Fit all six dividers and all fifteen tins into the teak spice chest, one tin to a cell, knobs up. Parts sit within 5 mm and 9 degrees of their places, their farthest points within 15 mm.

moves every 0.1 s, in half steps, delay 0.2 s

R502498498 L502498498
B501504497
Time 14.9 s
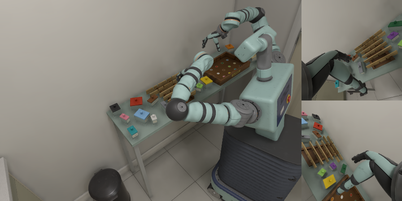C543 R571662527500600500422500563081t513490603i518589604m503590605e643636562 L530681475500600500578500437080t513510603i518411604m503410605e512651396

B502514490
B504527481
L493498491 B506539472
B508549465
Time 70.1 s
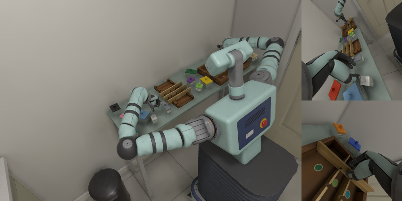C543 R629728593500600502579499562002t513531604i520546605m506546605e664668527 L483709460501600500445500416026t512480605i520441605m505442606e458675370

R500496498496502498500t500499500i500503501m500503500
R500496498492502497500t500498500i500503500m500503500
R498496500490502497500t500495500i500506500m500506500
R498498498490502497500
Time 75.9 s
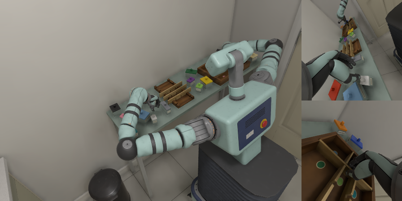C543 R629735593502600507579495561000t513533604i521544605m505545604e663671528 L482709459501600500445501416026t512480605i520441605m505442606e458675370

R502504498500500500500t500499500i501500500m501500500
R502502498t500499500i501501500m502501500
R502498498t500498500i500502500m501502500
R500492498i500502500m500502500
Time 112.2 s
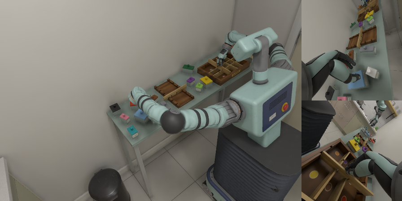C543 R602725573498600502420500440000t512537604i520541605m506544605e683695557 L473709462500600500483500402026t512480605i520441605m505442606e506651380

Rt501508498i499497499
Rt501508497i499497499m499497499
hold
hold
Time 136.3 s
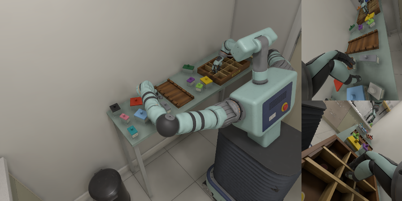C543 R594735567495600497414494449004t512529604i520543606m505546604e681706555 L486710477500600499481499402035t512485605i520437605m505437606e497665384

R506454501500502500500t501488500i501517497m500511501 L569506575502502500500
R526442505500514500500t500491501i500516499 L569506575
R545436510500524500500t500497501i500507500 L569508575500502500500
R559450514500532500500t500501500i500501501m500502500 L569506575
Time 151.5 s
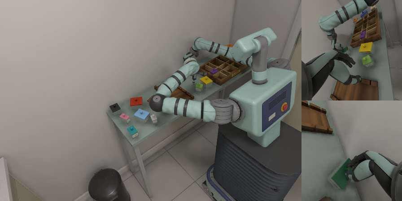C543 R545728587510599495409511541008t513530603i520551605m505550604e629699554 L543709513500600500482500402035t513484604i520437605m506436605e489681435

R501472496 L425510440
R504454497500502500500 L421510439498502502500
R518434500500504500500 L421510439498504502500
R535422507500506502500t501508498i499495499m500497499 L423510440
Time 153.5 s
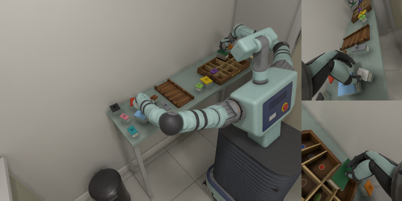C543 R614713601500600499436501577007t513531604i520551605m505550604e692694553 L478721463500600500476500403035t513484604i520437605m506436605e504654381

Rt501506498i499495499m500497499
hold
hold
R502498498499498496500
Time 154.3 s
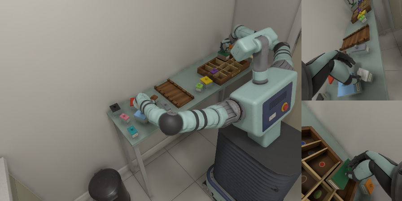C543 R614715602503600499435503576008t513531604i520551606m506550605e691694554 L478721463500600500475500403035t513484604i520437605m506436605e504654381

R502510498
hold
Rt501508497i499494497
Rt501509497i499493497m499496498
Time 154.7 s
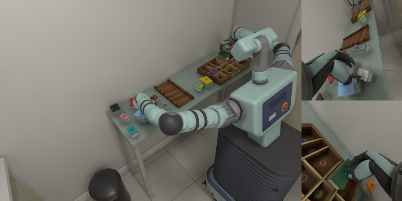C543 R614718602504600499435503576008t513531604i520551606m506550605e692695553 L478721463500600500475500403035t513484604i520437605m506436605e504654381

Rt501511496i499492497m499495497
R500498498m500495498
R500508500500500502500e496516499
R502516500e498522498
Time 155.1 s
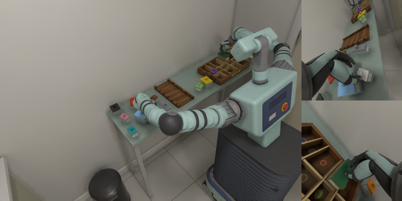C543 R614718602504600499435503576006t513531603i521551605m505549604e692695553 L478721463500600500475500403035t513484604i520437605m506436605e504654381

R502520498500500502500
R500520498
R502518498
R502516498
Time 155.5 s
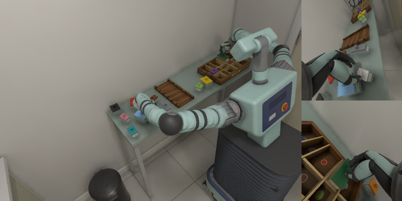C543 R614722602502600499435503576006t513531603i521550605m505549604e692699553 L478721463500600500475500403035t513484604i520437605m506436605e504654381

R502510498t501506498i498495498m500498499
hold
hold
Rt501503499i499497499m500499499 L500506498t500495500i500506500m500505500
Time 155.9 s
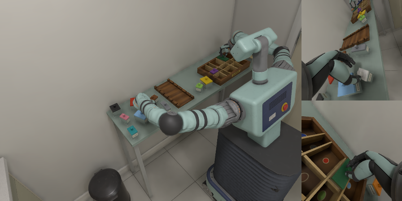C543 R614726602502600499435502576007t513530604i520551605m505549604e692700552 L478721463500600500475500403035t513484604i520437605m506436605e504654381

Rt500501500i501500500m500499500 L500514498t500490500i500511500m500511500
R500496498t500499500i501501500m500501500 L502516498t500489500i500512500m500512500
R500492498t500499500i500501500m500502500 L502518498t500490501i499506500m500508500
R502480498t500498500i500502500m500503500 L500516498t500498501i499505500m500505500
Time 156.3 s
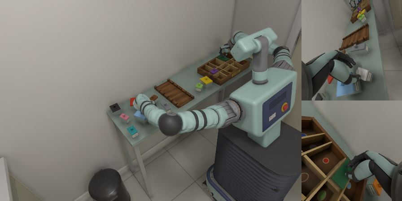C543 R614726602502600499435503576009t513529604i521552605m506549604e692700552 L478724463500600500475500403022t513478604i521444606m506443605e503655381

R502470498t500497500i500503500m500503500 L500514498t500497500m500503500
R502468498t500491500i500508500m500509500 L502510498i500503499m500502499
R502470498t500488500i499509500m500511500 L502504498t501493497i500504498m500503498
R502482498m500509501 Lt501490497i499505498m499504498
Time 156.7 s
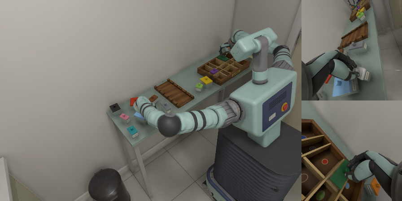C543 R614722602502600499435502576014t513527604i521554605m506553604e692697553 L477728463500600500475500403010t513473605i520450606m506450605e502657381

Ri499504501 Lt501490497i499504499
Ri500502500 Lm500504499
Ri500501500m500501500 Li499505499m500505499
R502496502t500499501 Lt500491497m500505498
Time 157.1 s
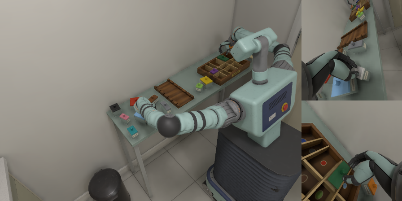C543 R614719602502600499435503576034t513516604i520563606m506563605e692696553 L478728463500600500475500403007t513471604i520451605m505451605e502658381

R510494517500504500500 L502498496500500498500
R520492535498510500500
R531494556496516498500 L500494498
R541498572496520498500 L500488498
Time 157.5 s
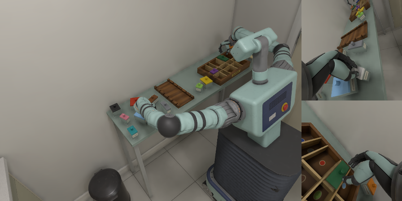C543 R615718605502600498437503577036t513515605i520563605m506564605e691696554 L478728463501600500475500403007t513471604i520452605m505451605e502658381

R546502581496524498500 L502474498
R548502585496524498500 L506454501
R549502587498524498500 L517432508500498500500
R548504585498526498500 L530418520
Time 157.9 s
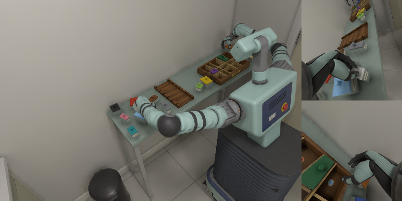C543 R624719621503600494450507586036t513515605i520563605m506564605e685695556 L478724463501600500475500403007t513471604i520452605m505451605e503655381

R546504582498524498500 L546424536500498500500
R541504576498522498500 L562442552502496500500
R531506556498516498500 L575466562502494498500
R520506535500510498500 L578482564502494498500
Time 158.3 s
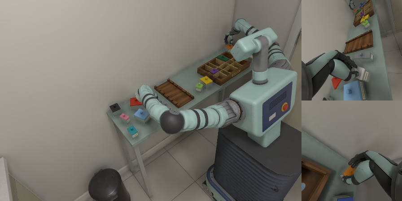C543 R634720640503599489466511593036t513515605i520563605m506564605e672691560 L486709470500600500477500403007t513471604i520452605m505451605e504653381

R510502515502506498500 L578490564502494498500e437612554
L580492567502492498500e446592578
L584492567502494498500
L584494567502494498500
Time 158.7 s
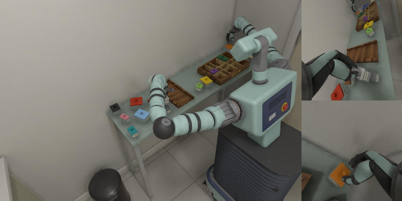C543 R637721648503599488473512595036t513515605i520563605m506564605e665688562 L502705485500600500481501402007t513471604i520452605m505451605e492673392

L582494569502494500500
L582494567502494500500
L582492567502492498500
L582494567502492498500
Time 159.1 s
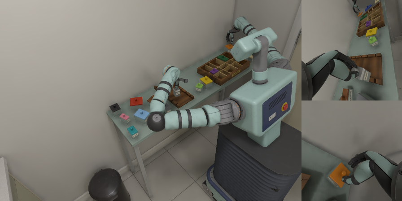C543 R638722648503599489473512596036t513515605i520563605m506564605e666688562 L521704501500600501486501401007t513471604i520452605m505451605e487681416

L580494565502494498500
L580494565502494498500
L580496567502494498500
L580496567502494498500e543504602
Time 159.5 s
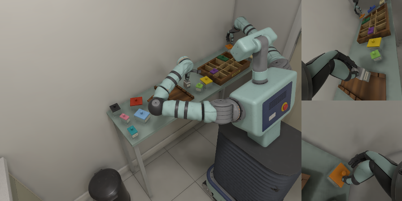C543 R638722648503599489473512596036t513515605i520563605m506564605e666688561 L539703517500600502491502400007t513471604i520452605m505451605e491680441

L578494564502494498500
L578494564502494498500
L578496566502494498500
L576496566502492498500
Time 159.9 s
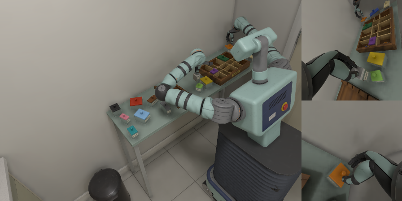C543 R638722648503599489473512596036t513515605i520563605m506564605e666688561 L557703532500600503495503400007t513471604i520452605m505451605e502677463

L576496566
L578496566502494496500
L576496566502492496500
L574498564502494498500
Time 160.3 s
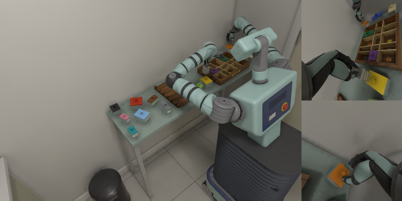C543 R638722648503599489473512596036t513515605i520563605m506564605e666688561 L575702548499600504499504400007t513471604i520452605m505451605e519674480

L571504561502494498500
L563512557502494498500
L551526545
L534536533502496498500
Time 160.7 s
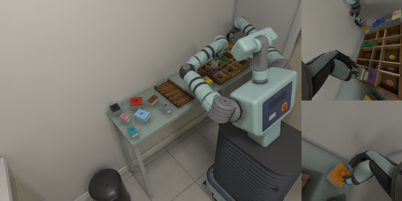C543 R638722648503599489473512596036t513515605i520563605m506564605e666688561 L592703563499600504504504400007t513471604i520452605m505451605e539673490

L516534518
L501526504501498496500
L496514498
hold
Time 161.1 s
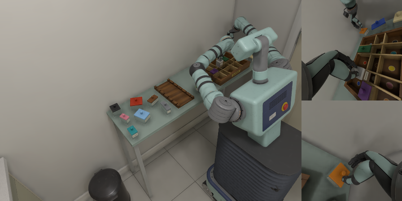C543 R638722648503599489473512596036t513515605i520563605m506564605e666688562 L599710569499600505506505400007t513471604i520452605m505451605e547677492

hold
Li499506498m500504499
hold
hold
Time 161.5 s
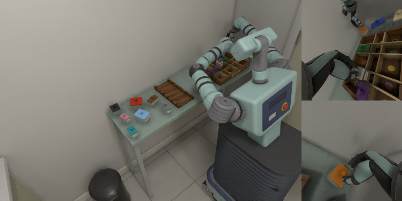C543 R638722648503599489473512596036t513515605i520563605m506564605e666688561 L599711569500600505507505400007t513471604i520452605m505451605e546678492

hold
hold
R499496492 L499496496
R497494490 L497496494
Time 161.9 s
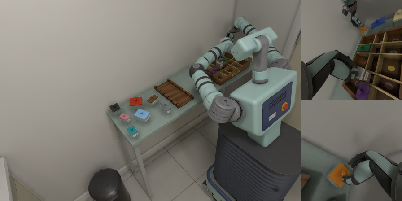C543 R638722648503599489473512596036t513515605i520563605m506564605e666688561 L599711570500600505507505400007t512471604i520452605m505451605e546678492

hold
hold
R501496494 L500510498500496502500
L502522500498494502500
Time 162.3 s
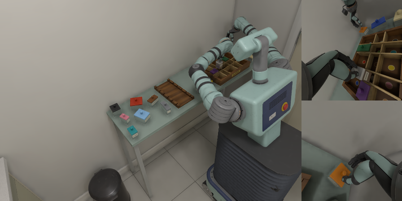C543 R637721647503599489473512596036t513515605i520563605m506564605e667689561 L598711569500600505507505400007t512471604i520452605m505451605e546678492

L502520500
L500514498500498500500
L499512496
L499510496
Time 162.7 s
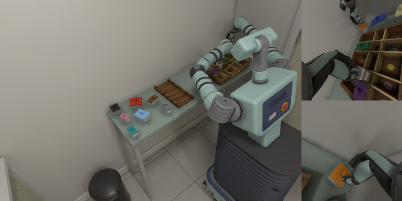C543 R638722647503599489473512596036t513515605i520563605m506564605e667689561 L598716570499600504510504401007t512471604i520452605m505451605e547680492

hold
L501500496
hold
hold
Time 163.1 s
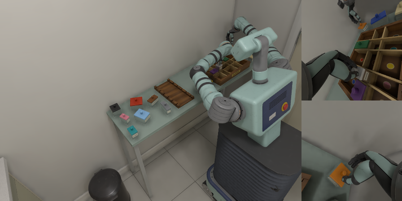C543 R638721647503599489473512596036t513515605i520563605m506564605e667689561 L598718570499600504510504401007t512471604i520452605m505451605e547681492

L498506498
L498516498498500500500
L499520496
L501520496
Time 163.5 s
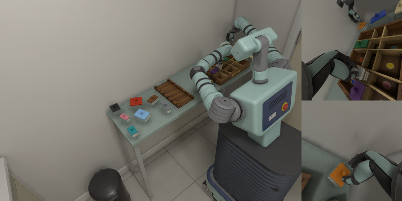C543 R638721647503599489473512596036t513515605i520563605m506564605e667689561 L598721570499600503510503401007t512471604i520452605m505451605e547682492

L500518498
L499516496m500505497
L499508496
hold
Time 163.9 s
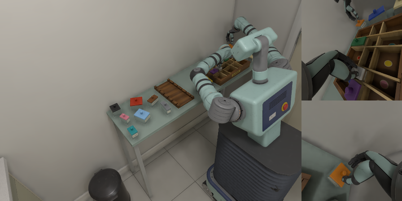C543 R638721647503599489473512596036t513515605i520563605m506564605e667689561 L598726570499600503510503401007t512471604i520453605m505451605e547685492

hold
hold
R499504494t500506500i500495500m500494500 Lt501495499i499502499m500502499
R501512494500500498500t500512500i500489500m500489500 Lt500499500i500499500m500500501
R501516494t500513500i500488500m500488500 L498496498t500501500m500499500
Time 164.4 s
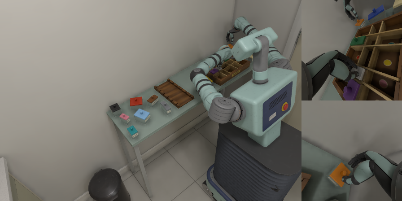C543 R638722647503599489473512596036t513515605i520563605m506563605e667689561 L598726570499600503510503401007t512472604i520453605m505452604e547685492

R501516494t500502499i500498500m500499500 L498494498t500501500i500498500m500498500
R501514494500502500500t500507498i499497499m500497499 L498482498t500502500i500498500m500498500
R501512494t500503500i500496500m500496500 L501470496t500503500i500497500m500497500
R501508494t500505499i500496499m500496499 L501466496t500508500i500490500m500491500
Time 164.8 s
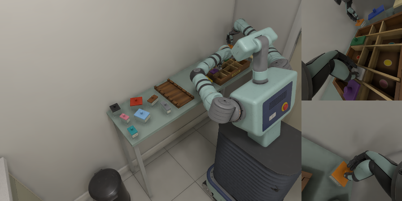C543 R638726647504599489473512596016t513525604i520554605m506554605e668691561 L598725570499600503510503401011t512474604i520451605m505450605e547685492

R499502494t500508498i500496499m499496499 L499470496t500511500i500487500m500488500
R499498494t501512496i499496498m499496498 L499480496t501508500
Rt501511496
Ri499495499m500495498
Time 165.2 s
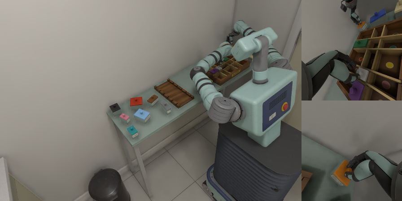C543 R638728647503599489474512596009t513529604i520550605m505551605e668692561 L598719570499600503510503401029t512482605i520440605m506440605e547682492

Lt500501500
L499496496
L486490484
R501494494498498500500 L468484470500504498500
R501492494 L447482455498508498500
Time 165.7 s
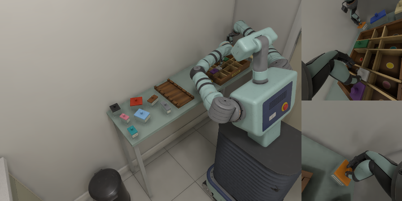C543 R638728647503599489474512596007t513530603i520550605m505550604e668692561 L598719569499600503510503401035t513485605i520437605m506437605e545682492

R499488496500500500500 L432482445498510500500
R499472494 L423482438498510500500
R497450490 L422484434498510500500
R493428477502498500500 L422484434498510500500
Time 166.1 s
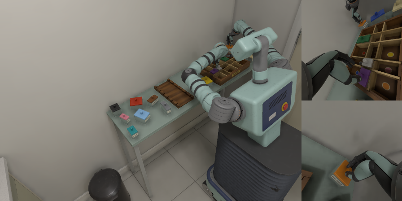C543 R638727647504599488473513595007t513530603i520550605m505550605e667691561 L586715559500600503504503400035t513485605i520437605m506437605e527682485

R487414460502496500500 L420484433498510500500
R476422436502494502500 L420484433496510501500
R466440417502490502500 L420484433496512501500
R462462406502488500500 L422484436498512500500
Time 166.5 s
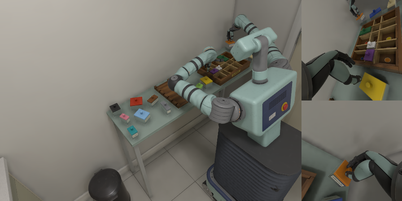C543 R635711641503599489471511595007t513530603i520550605m505550605e674688560 L568713545501600502496502400035t513485605i520437605m506437605e509682471

R456478400502488502500 L422486436498510500500
R457488396500488502500i499494498m500495498 L423488438496510499500
R457492394500488502500 L429488442496510499500
R457492396500486502500 L445494455498508502500
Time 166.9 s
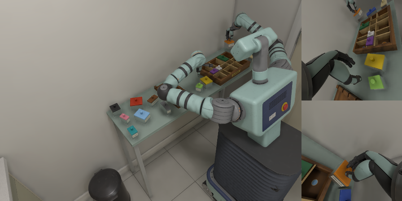C543 R627705621504600493463508592007t513531603i520550605m505550605e686689557 L551710531501600501488501401035t513485605i520437605m506437605e496683453

R457492398500486502500 L464498469
R457494398500488502500 L482498484
R457494398500488502500
R457492398500486502500
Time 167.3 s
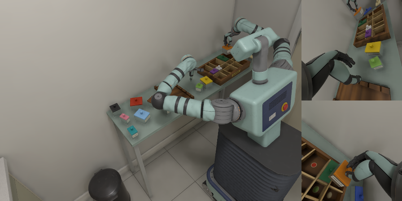C543 R617703598504600495454506589007t513530603i520550605m505550605e691686554 L541709523500600500483500401035t513485605i520437605m506437605e491683443

R457490398500486502500 L500498498
R455492397500488502500
R457494398500488502500e466498516
R458500404499488504500
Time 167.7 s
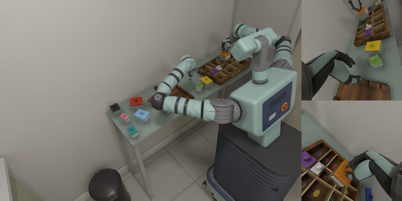C543 R608703576503600497446504584007t513530603i520550605m505550605e689682555 L540709523500600500483500401035t513485605i520437605m506437605e491683443

R461508410499488504500
R469522425500490502500
R477532445500494500500
R486532466500496502500
